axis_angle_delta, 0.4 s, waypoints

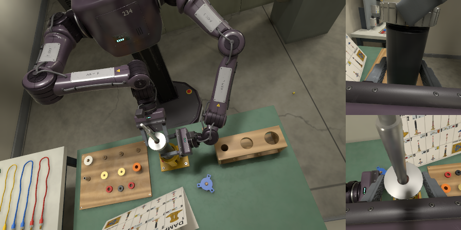R 545 -21 1021, 73 -9 -67, -13 -99 0, 71. L 548 -23 929, -10 -99 -10, -100 10 -1, 60. Base. Camera 816 133 1745, -44 -8 -89, 25 95 -21

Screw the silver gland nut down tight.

right position: 0.0 -0.3 -0.1; rotation: 0.00 0.01 1.00 20.1; gripper: 8.8
left position: 0.0 -0.2 0.0; rotation: 0.53 0.79 0.31 0.4; gripper: 5.0
base: 0.0 0.0 0.0
